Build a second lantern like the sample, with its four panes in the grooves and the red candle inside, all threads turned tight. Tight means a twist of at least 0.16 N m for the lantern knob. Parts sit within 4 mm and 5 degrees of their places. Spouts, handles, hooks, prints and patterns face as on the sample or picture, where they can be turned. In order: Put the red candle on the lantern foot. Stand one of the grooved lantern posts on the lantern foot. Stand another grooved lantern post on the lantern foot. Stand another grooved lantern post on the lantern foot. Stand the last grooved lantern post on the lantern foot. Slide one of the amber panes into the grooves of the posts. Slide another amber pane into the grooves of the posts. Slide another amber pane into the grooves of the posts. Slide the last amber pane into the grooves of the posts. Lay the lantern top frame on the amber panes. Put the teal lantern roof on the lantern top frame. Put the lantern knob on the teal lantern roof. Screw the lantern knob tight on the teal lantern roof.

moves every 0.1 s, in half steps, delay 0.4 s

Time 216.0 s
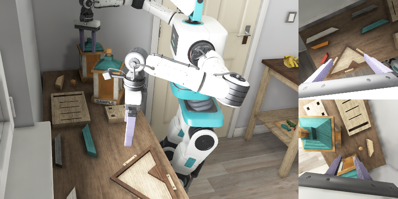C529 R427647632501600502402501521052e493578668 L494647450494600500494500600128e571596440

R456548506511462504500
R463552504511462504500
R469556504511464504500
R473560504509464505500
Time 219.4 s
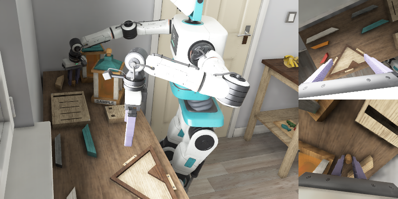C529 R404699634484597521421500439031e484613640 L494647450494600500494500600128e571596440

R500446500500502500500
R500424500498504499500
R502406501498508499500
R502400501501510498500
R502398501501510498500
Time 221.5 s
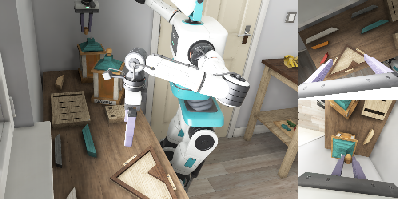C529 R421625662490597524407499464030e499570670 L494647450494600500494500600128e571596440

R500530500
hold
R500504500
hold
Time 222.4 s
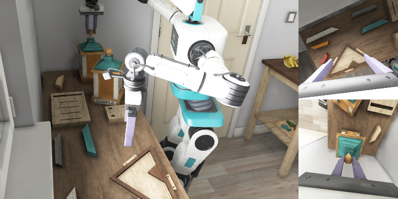C529 R426632668492597524406500467030e502572678 L494647450494600500494500600128e571595440

R498506499
R500508500
R500508500
R500510500
R500508500
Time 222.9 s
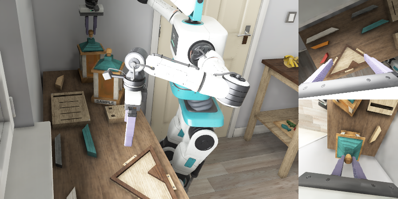C529 R426632668492597524406500467030e502572678 L494647450494600500494500600128e571596440

hold
R500502500
hold
hold
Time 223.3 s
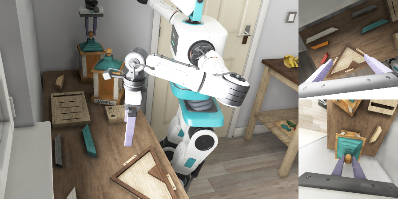C529 R426634668492597525406500467030e502573678 L494647450494600500494500600128e571596440

R500502500500500500514
hold
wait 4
R500500500498500499500
R500500500494500498500
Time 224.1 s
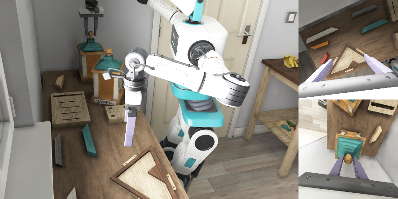C529 R426635668492597525406500467045e502573678 L494647450494600500494500600128e571596440

R500500500489500496500
R501500498481500494500
R501498498477500492500
R503498499475500492500
R501498498479500493500
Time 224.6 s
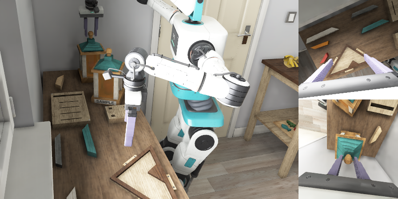C529 R426635668492597523406500467044e501573678 L494647450494600500494500600128e571596440

R500500500487500496500
R500500500492488497500
R500500500498466499500
R500500500500442500500
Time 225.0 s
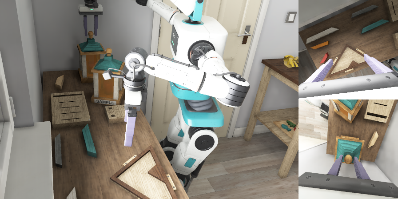C529 R426634668498600507406500467044e501576679 L494647450494600500494500600128e571595440

R500500500500422500500e501498498
R500500500500410500500
R500498500500404500500
R500500500500412500500
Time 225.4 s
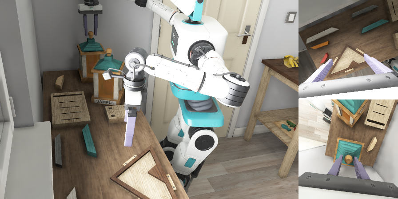C529 R426634668500600500410500456044e500578678 L494647450494600500494500600128e571595440

R500500500500430500500
R500500500502456501500
R500500500500482500500
R500500500500496500500
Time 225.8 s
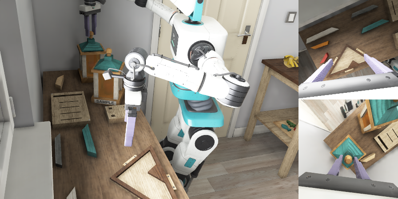C529 R426634668500600500455500411044e499578678 L494647450494600500494500600128e571596440

hold
hold
R500500500500500500460
R500500500500500500460
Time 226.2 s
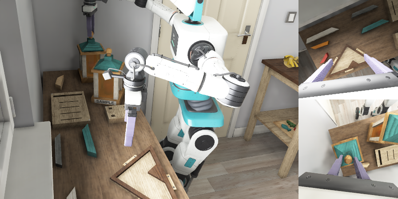C529 R426634668500600500489500401044e499579679 L494647450494600500494500600128e571596440

R500500500500500500460
R500500500500500500469
hold
hold
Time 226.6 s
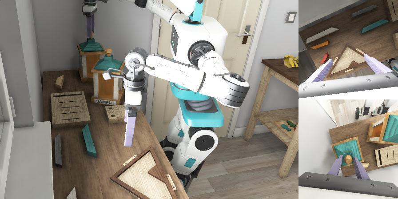C529 R426634668500600500490500401044e499579679 L494647450494600500494500600128e571596440

R500500500500514500500
R500500500500538500500
R500500500500566500500
R500500500500590500500
R500500500500602500500e501490496
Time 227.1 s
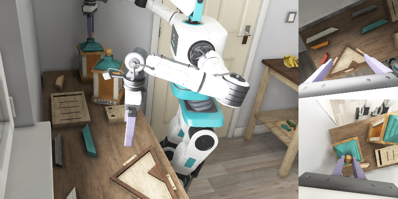C529 R426634668500600500490500401030e499579679 L494647450494600500494500600128e571596440

R500500500500608500500
R500500500500610500500
R500500500500608500500
R502500501500608500500
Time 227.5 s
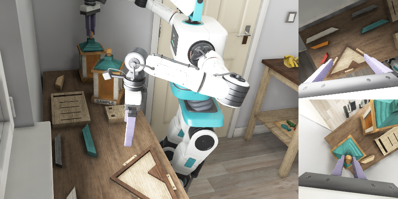C529 R426634668500600500446500416030e500578679 L494647450494600500494500600128e571596440

R502500501500610500500
R502500501498610499500e499490496
R502500501498608499500
R502500501501608498500
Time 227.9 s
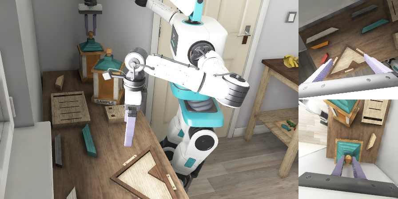C529 R426634668500600500402500481030e500577678 L494647450494600500494500600128e571596440

R502500501501608498500
R500500500500610500500
R501500498500610500500
R501500498500608500500e500488494
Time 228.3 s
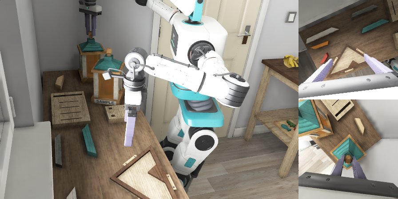C529 R426634668499600500420499559030e500575678 L494647450494600500494500600128e571596440

R501500498498608499500
R501500498498608499500e500502500
R501500498500608500500
R501500498500610500500
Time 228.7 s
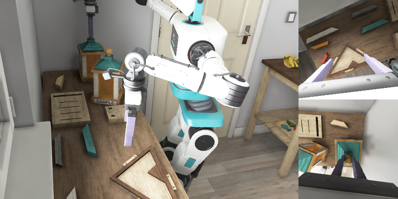C529 R426634668500600500489500599030e500574677 L494647450494600500494500600128e571596440

R501500498500610500500
R501500498498608499500e501504503
R501500498500608500500
R501500498499608502500
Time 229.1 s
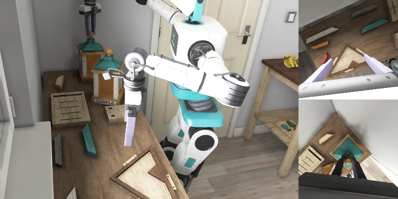C529 R426635668500600500565500576030e500573676 L494647450494600500494500600128e571596440

R501500498499608502500
R498500499498610499500e500506500
R498500499498610499500
R500500500500598500500
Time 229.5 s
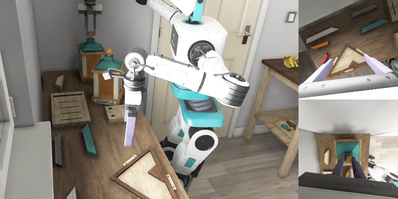C529 R426635668500600501600500504030e500573676 L494647450494600500494500600128e571596440

R500500500500578500500
R500500500500550500500
R500500500500522500500
R500500500500506500500
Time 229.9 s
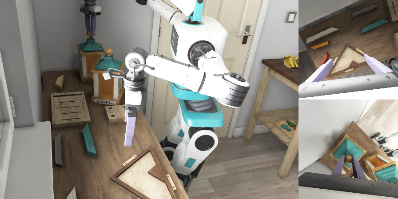C529 R426635668500600500571500429030e500573676 L494647450494600500494500600128e571596440

hold
hold
R500500500500500500510
hold
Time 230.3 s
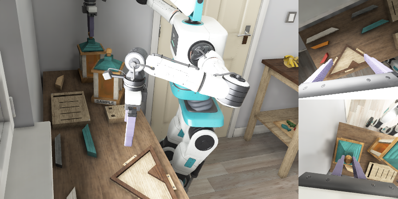C529 R426635668500600500538500407030e500573676 L494647450494600500494500600128e571596440

hold
hold
R500500500500486500500
R500500500500462500500
R500500500500436500500
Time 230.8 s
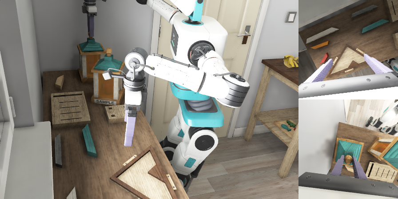C529 R426635668500600500537500407034e500573676 L494647450494600500494500600128e571596440

R500500500500412500500
R500500500500398500500
R500502500500392500500
R500500500500392500500
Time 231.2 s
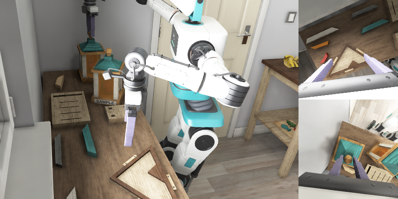C529 R426635668500600500555500416040e500573676 L494647450494600500494500600128e571596440

R500500500500392500500
R500500500500392500500
R500500500500392500500
R500500500499392502500
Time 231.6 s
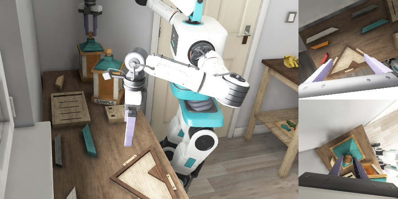C529 R426635668500600500598500478040e500575677 L494647450494600500494500600128e571596440

R500500500499392502500e501500504
R500500500500392500500
R498500499500392500500
R500502500500392500500
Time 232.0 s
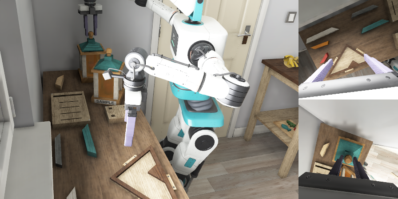C529 R426635668500600500583500556040e500577678 L494647450494600500494500600128e571596440

R499500502500392500500
R500498500500392500500
R500500500500392500500
R500502500500392500500
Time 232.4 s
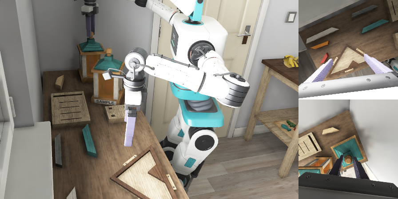C529 R426635668500600500516500599040e500578678 L494648450494600500494500600128e571596440

R500500500500392500500e502498501
R501498498500392500500
R501498498500392500500
R500502500500392500500
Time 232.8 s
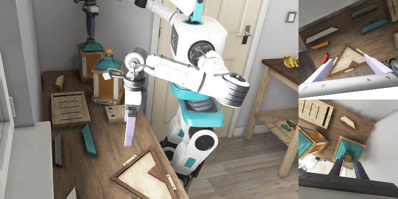C529 R426635668500600500439500579040e499579679 L494647450494600500494500600128e571596440

R499502502500392500500
R499500502500404500500
R500500500500424500500
R500500500500450500500
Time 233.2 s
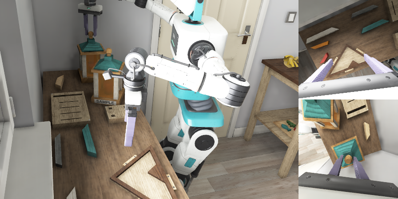C529 R426634668500600500400500510040e499579679 L494647450494600500494500600128e571595440

R500500500500478500500
hold
hold
R500500500500500500460
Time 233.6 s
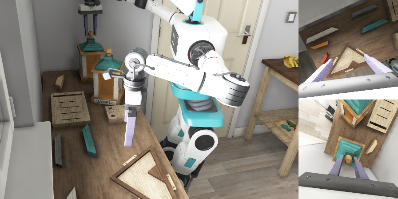C529 R426635668500600500415500447040e499581679 L494647450494600500494500600128e571595440

hold
hold
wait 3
R500500500500504500500
R500500500500526500500
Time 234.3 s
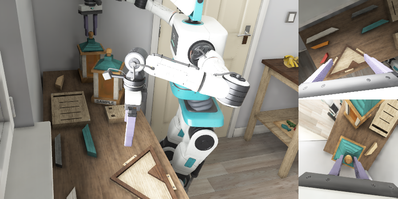C529 R426635668500600500418500442033e499581679 L494647450494600500494500600128e571595440

R500500500500550500500
R500500500500576500500
R500500500500596500500e501490496
R500500500500606500500
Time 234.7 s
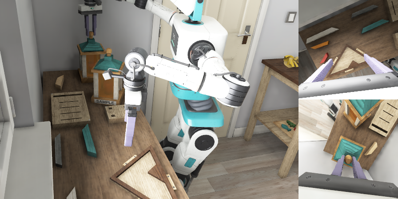C529 R426635668500600500416500446030e499581679 L494647450494600500494500600128e571595440

R500500500500608500500
R500500500500608500500
R502500501500606500500
R502500501500606500500
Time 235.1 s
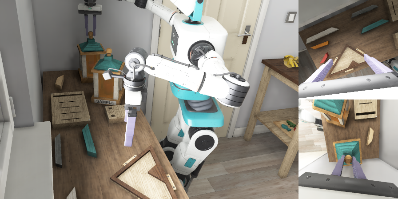C529 R426635668500600500400500504030e499580679 L494648450494600500494500600128e571596440

R500500500498608499500
R500500500498608499500
R501500498500608500500e501490496
R501500498500606500500
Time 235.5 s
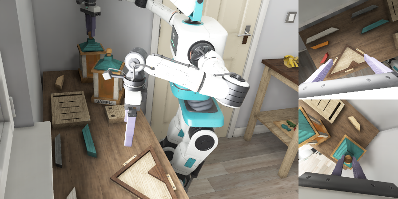C529 R426635668499600500434499575030e500579679 L494647450494600500494500600128e571596440

R501500498500606500500
R501500498498608499500
R501500498498608499500
R501500498500606500500
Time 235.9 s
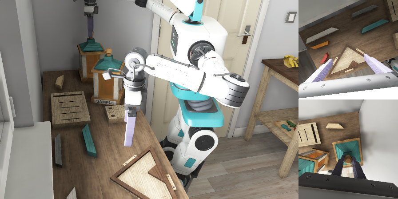C529 R426635668500600500509500600030e500578679 L494647450494600500494500600128e571596440

R501500498500606500500e501490496
R501500498498608499500
R500500500498608499500
R500500500500608500500
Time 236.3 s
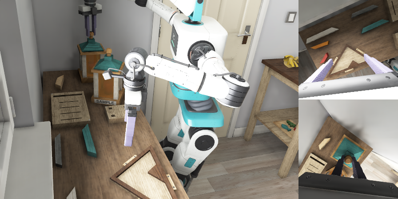C529 R426635668500600500572500570030e500577678 L494647450494600500494500600128e571596440

R501500498500608500500
R501500498500606500500
R500500500500602500500
R500500500500588500500e502488494
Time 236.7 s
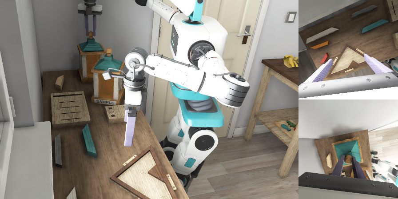C529 R426635668500600500600500496030e500576677 L494647450494600500494500600128e571596440

R500500500500566500500
R500500500500536500500
hold
hold
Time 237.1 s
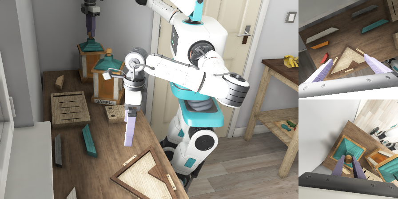C529 R426635668500600500561500421030e500575677 L494647450494600500494500600128e571596440

R500500500500500500510
hold
hold
hold
